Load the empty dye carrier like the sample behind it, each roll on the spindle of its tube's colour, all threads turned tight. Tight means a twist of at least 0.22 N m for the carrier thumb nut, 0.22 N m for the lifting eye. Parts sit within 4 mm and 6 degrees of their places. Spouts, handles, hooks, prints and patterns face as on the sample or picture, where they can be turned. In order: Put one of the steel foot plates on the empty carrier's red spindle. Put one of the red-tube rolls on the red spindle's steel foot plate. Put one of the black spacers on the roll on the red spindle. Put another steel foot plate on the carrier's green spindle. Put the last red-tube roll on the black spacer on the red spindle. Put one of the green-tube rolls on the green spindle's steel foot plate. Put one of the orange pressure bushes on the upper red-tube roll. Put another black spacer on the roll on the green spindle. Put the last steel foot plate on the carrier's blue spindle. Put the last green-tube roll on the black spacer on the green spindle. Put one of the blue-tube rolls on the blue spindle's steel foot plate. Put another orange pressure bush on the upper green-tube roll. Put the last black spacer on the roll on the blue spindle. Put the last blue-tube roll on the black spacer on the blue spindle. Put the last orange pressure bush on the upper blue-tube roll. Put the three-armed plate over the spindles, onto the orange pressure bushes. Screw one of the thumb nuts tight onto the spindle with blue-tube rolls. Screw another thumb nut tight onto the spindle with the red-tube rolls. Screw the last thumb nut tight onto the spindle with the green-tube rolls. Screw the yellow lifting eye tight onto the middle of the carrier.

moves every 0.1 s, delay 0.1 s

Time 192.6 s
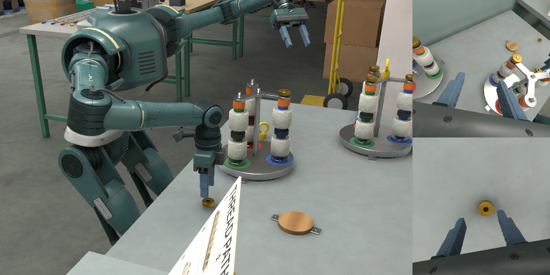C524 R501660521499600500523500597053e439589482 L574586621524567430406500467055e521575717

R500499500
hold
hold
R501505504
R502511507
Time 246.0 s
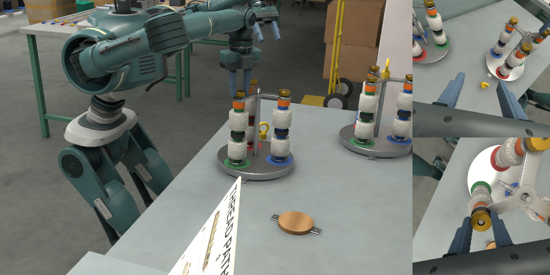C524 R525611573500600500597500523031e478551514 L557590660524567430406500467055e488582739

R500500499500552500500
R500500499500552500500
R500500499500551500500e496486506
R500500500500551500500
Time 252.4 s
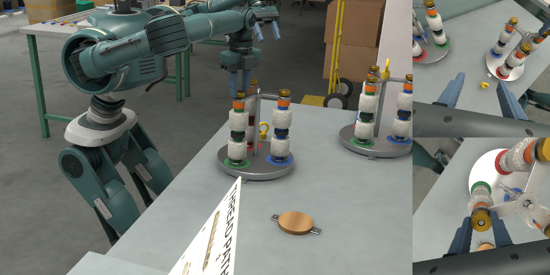C524 R525612573500600500593500537031e479553513 L557590659524567430406500467055e488582739

R500500499500552501500
R500500499500553501500e497488505
R500500499500553500500
R500500499500552500500
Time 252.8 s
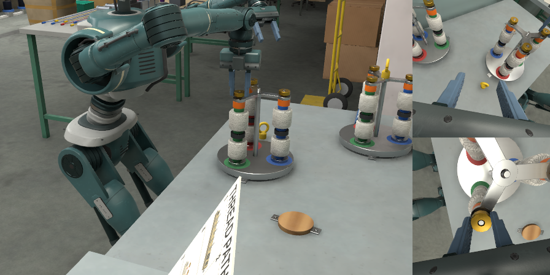C524 R525612573500600500592500460031e477548515 L557590660524567430406500467055e488582739

R500500499500552501500
R500500500500552501500e496486507
R500500500500552500500
R500500500500553500500
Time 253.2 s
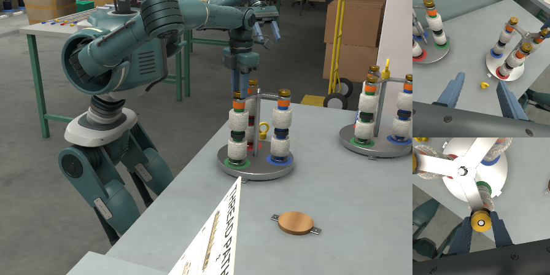C524 R525612573500600500537500407031e476543517 L557590659524567430406500467055e488582739

R500500499501553500500e495486508
R500500499501552500500
R500500500501552500500
R500500500500552500500
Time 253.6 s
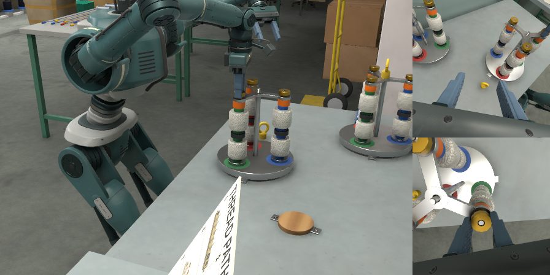C524 R525612573500600500459500409031e473537521 L557590660524567430406500467055e487582739

R500500500501552500500e494485513
R500500500501552500500
R500500500500552500500
R500500500500553500500
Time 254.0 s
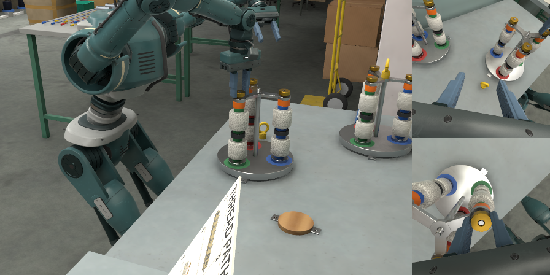C524 R525612573500600500407500464031e471530527 L557590659524567430406500467055e488582739

R500500500500553500500
R500500500500551500500
R500500500500544500500
R500500500500534500500
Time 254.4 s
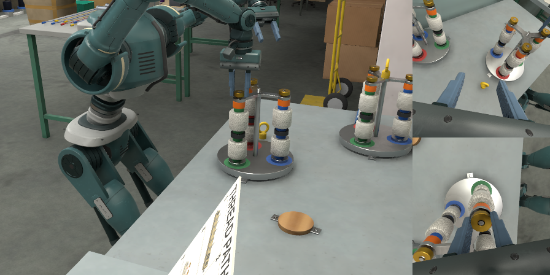C524 R525612573500600500407500537031e468525534 L557590659524567430406500467055e488582739

R501499499500519500500
R501499500500507500500
hold
hold
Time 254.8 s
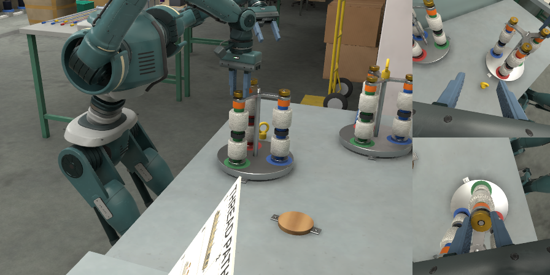C524 R525612573500600500415500553031e468523536 L557590659524567430406500467055e488582739

R500500500500485500512
R500500500500470500500
R500500500500459500500
R500500500500452500500e505512484
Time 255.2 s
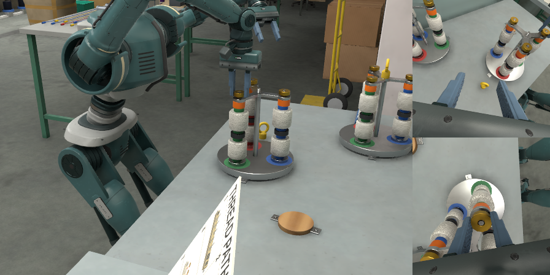C524 R525612573500600500401500517031e469526532 L557590659524567430406500467055e488582739

R500500500500449500500
R500500500500448500500
R500500500500447500500
R500500500500448500500
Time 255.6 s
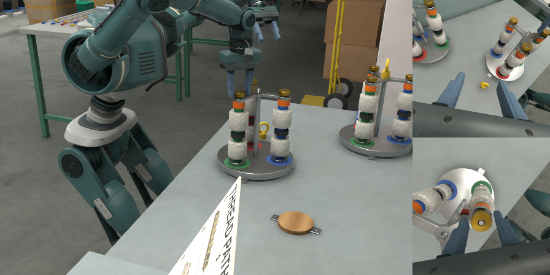C524 R525612573500600500418500442043e472533524 L557590659524567430406500467055e488582739

R500500500500449500500e505513489
R500500500500447500500
R500500500500448500500
R500501500500448500500
